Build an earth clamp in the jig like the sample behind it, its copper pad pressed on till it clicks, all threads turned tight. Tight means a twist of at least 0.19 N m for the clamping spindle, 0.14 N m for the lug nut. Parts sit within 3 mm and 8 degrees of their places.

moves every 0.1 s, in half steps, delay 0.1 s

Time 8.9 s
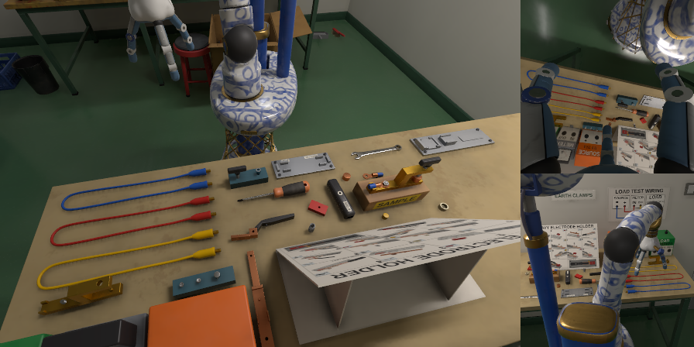C552 R445574397500600500600500492142t500418647i571541647m429541647e473511473

hold
B502497503
B507488510
B514476520
B521464530
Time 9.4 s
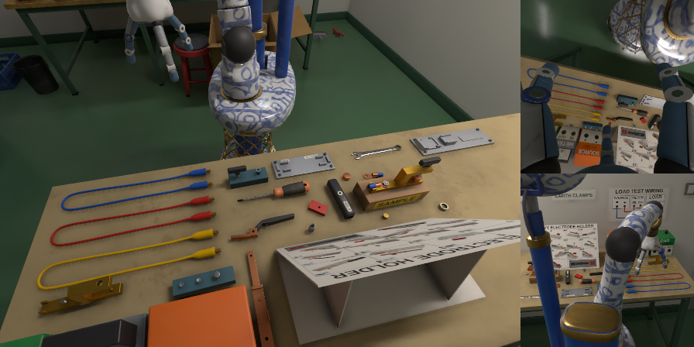C552 R443574394500600499600500494142t500418647i571541647m429541647e471511472

B526455538
B530449543
B532447546
B532447546
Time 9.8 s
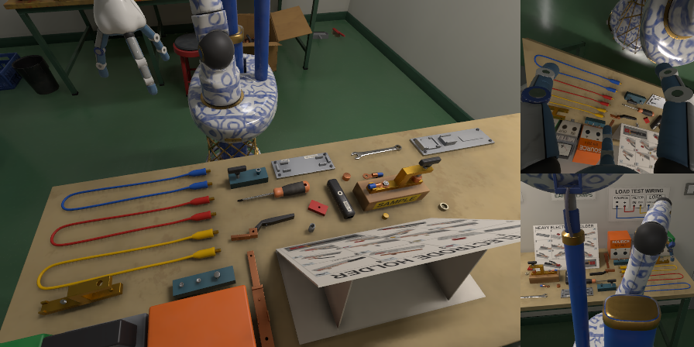C552 R432574379500600499600500506142t500418647i571541647m429541647e453511460

B530450543
B526456537
B521464531
B515475522
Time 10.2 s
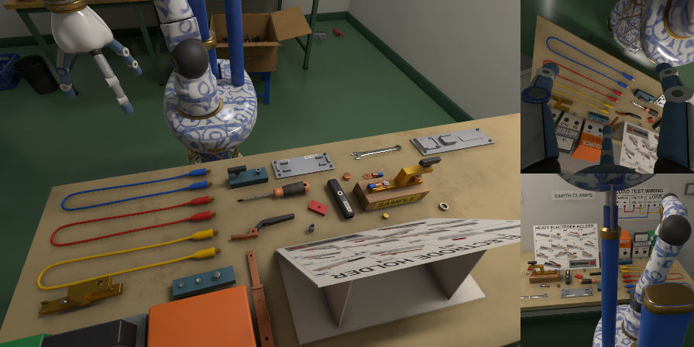C552 R423574362500600500598500518142t500418647i571541647m429541647e433511444

B508487511
hold
hold
hold
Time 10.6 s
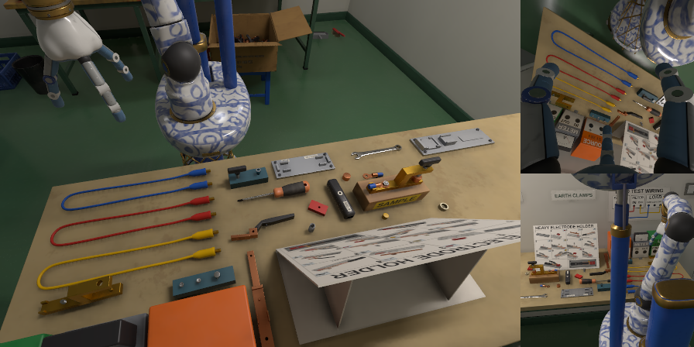C552 R421574358500600500598500520142t500418647i571541647m429541647e427511438

hold
R497504488500506500500t500503500i497499500m503499500
R494508475500516500500t500509500i493496500m507496500
R491516457500538500500t500512500i490494500m510494500
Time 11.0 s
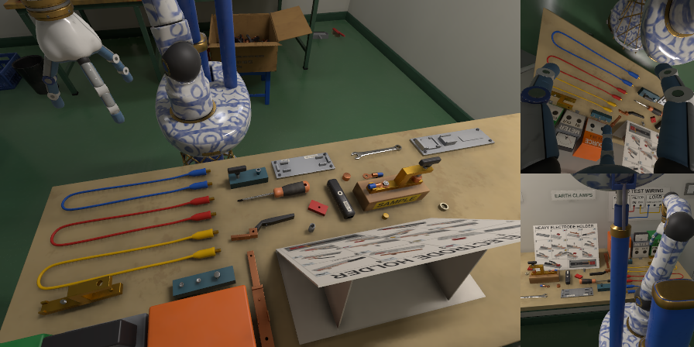C552 R421574356500600500598500517142t500420647i569540647m431540647e428511438

R488522442500560500500t500510500i491494500m509494500
R488526432499582502500t500508500i491495500m509495500
R488526432499598502500t500506500i491495500m509495500
R487524439499606502500t500505500i491495500m509495500
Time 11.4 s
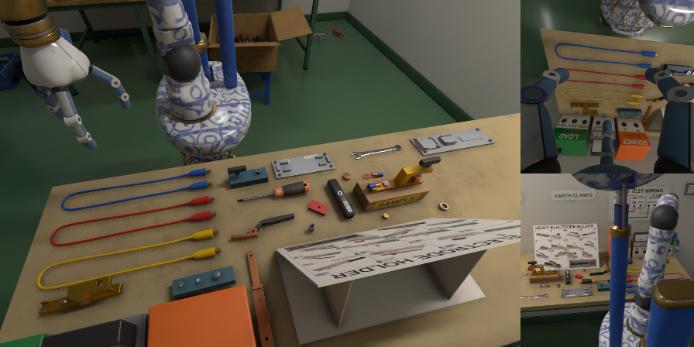C552 R419579344500600500595500469117t500433647i557533647m443533647e439509424

R489524443499608502500t500505500i491495500m509495500
R491522447499608502500t500507500i491495500m509495500
R494522449497608500500t500508500i491494500m509494500e539520432
R495520452497606500500t500508500i490494500m510494500
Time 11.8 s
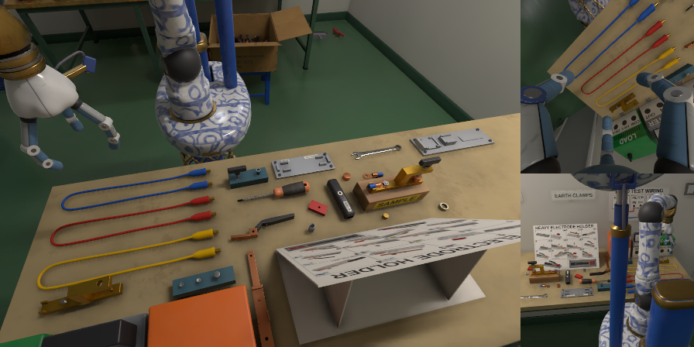C552 R416584332500600501544501410095t500441647i547527647m453527647e448512407

R495520455499606502500t500508500i490494500m510494500
R492520455499608502500t500508500i490494500m510494500
R492520455499608502500t500508500i495497500m505498500
R494518457497606500500t500510500i495498500m505498500e529538438
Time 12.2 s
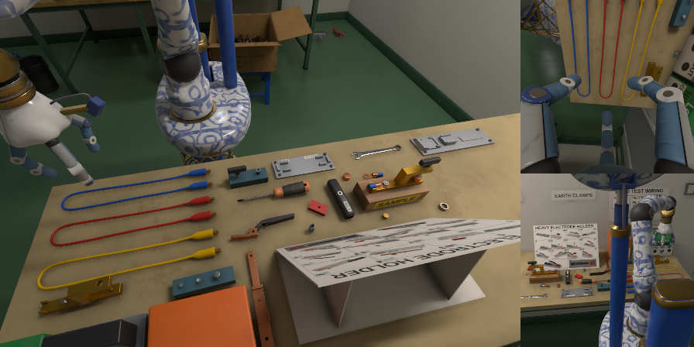C552 R415589322499600501468501405071t500451647i535520647m465520647e456518393

R495520455497608500500i499499500m501499500
R495522455499608502500t500506499i489494497m511493497
R492522455499608502500t500502499i499499499m501499499
R492522455497606500500t500504499i497498499m504498499
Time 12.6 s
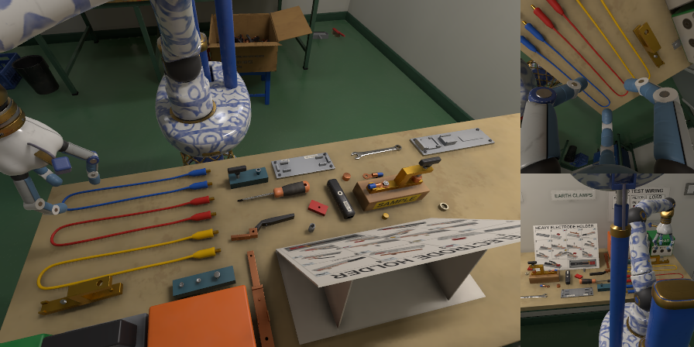C552 R414593312500600501410500456056t500460647i529517646m471517646e461527380

R493522454497608500500t500503500i504502501m496502501e508552445
R493524451497608500500m497502501e505556445
R491526447499608502500e497558446
R490528446499608502500e486558448
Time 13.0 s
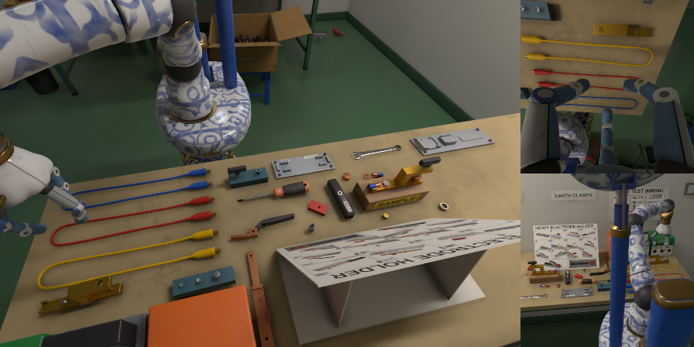C552 R413598302500600501405500533057t500463646i531518646m469518647e462538368

R491532441497606500500e479560450
R490538433497600500500
R489546430497590500500
R489558443497562500500
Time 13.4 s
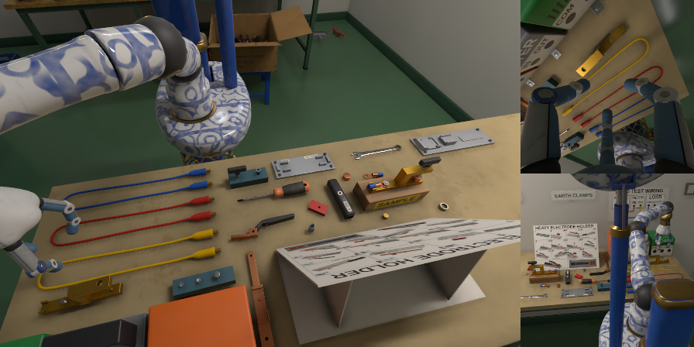C552 R410605289500600501453499588058t500463646i532518647m468518647e457551357

R494562462498532499500
R498552480
R499536492
R501518498499500502500
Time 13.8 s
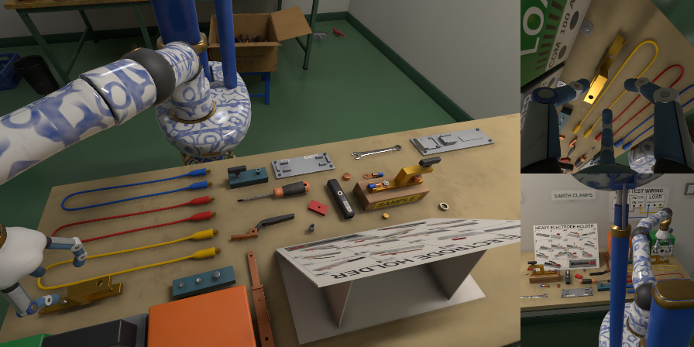C552 R409617282501600501473499596058t500463646i532518647m468518647e451561351

hold
hold
hold
hold
R502512501
